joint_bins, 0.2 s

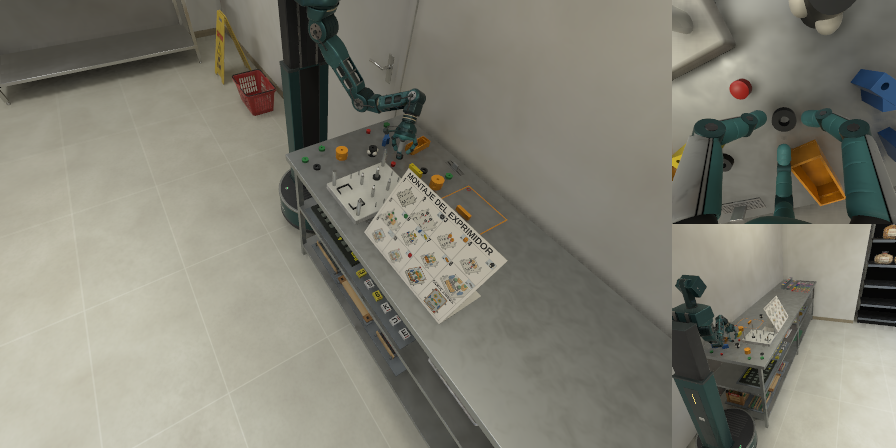R joints -26 36 83 -41 -105 -118, 552 153 33, 0 0 -100, -61 79 0, 48, tips 0 -32 152, 28 16 152, -28 16 152. Torso joints 646. Base. Camera 1411 -731 1005, -52 33 -79, 50 86 3

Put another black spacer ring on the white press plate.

128 126 125 129 132 131 75 128 130 128 126 128 128 130 127 128 128 128 128 128
